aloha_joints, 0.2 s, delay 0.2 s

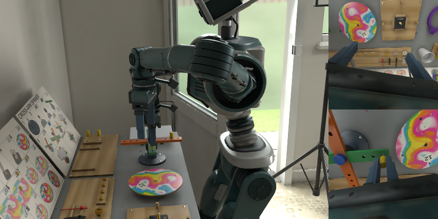R joints 74 24 -90 124 73 -93 90, 299 -36 948, 1 0 -100, -17 99 0, 14. L joints 138 60 -124 133 -67 82 -131, 318 229 1108, 0 0 -100, 27 96 0, 110. Torso joints 454. Base. Camera 321 1279 1507, -5 -95 -31, -100 7 -3
[2.415, 1.046, -2.167, 2.314, -1.171, 1.435, -2.294, 1.00, 1.285, 0.411, -1.573, 2.166, 1.275, -1.622, 1.575, 0.13, 0.454, 0.000, 0.000, 0.000]

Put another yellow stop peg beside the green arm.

[2.415, 1.047, -2.167, 2.314, -1.171, 1.435, -2.294, 1.00, 1.276, 0.412, -1.581, 2.159, 1.262, -1.614, 1.568, 0.00, 0.454, 0.000, 0.000, 0.000]
